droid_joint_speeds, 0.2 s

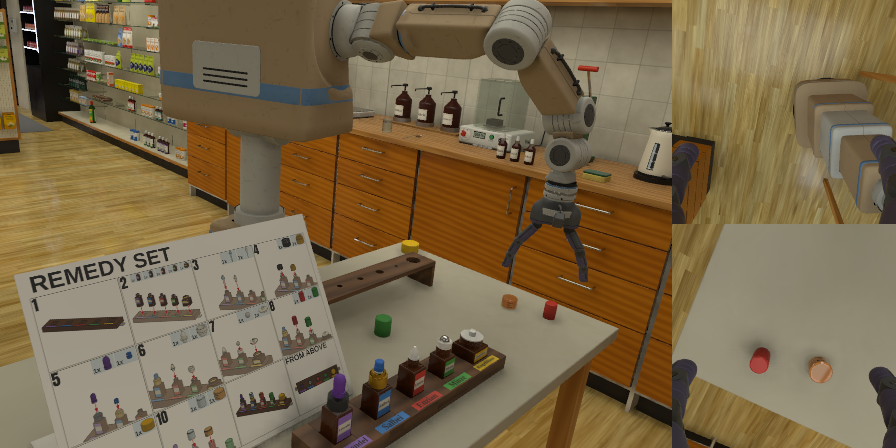R joints 60 103 -108 84 -44 11 -27, 89 -674 123, -2 0 -100, -20 98 0, 126, tips 0 -75 146, 0 74 147. L joints -26 147 34 115 -59 40 -113, 344 323 418, 0 0 -100, 0 -100 0, 126, tips 0 75 146, 0 -74 147. Torso joints 689. Base. Camera -1019 -835 547, 81 48 -33, 53 -85 6

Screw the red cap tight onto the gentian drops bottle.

[-0.03, -0.16, -0.15, -0.15, 0.18, 0.05, 0.04, 0.09, 0.000, 0.050, 0.000, 0.000, -0.051, 0.000, -0.01, 0.01, 0.00, -0.01, 0.00, 0.00, 0.00, 0.00, 0.000, 0.000, 0.000, 0.000, 0.000, 0.000, 0.000, 0.000, 0.000, 0.00]
